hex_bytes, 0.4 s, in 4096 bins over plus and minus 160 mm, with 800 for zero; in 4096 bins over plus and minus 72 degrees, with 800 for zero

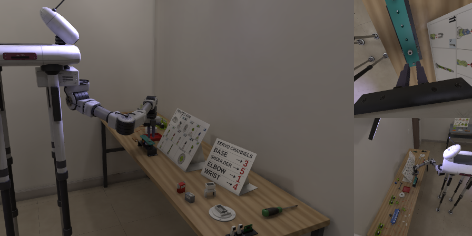R -145 617 1800, 0 100 0, 92 0 40, 17. Base. Camera 741, 1 27 96, 100 -3 0

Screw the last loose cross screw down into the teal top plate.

9317FC7FD8017F92CFD80800800800
